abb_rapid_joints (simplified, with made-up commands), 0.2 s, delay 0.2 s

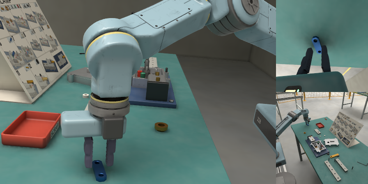R joints -27 66 26 47 -50 85 -86, 624 413 28, 0 0 -100, -95 -32 0, 25. Torso joints 506. Base. Camera 571 902 317, 1 -95 -31, -100 -4 8
MoveAbsJ [-27.3,66.2,26.1,46.5,-49.6,84.8,-86.2], v10, fine, tool0;
g_MoveTo 25.4;
Set_torso [506.1];
Set_base [0.0,0.0,0.0];

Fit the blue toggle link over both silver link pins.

MoveAbsJ [-27.2,67.2,26.1,46.5,-49.5,83.6,-86.1], v20, fine, tool0;
Set_base [0.0,0.2,0.0];
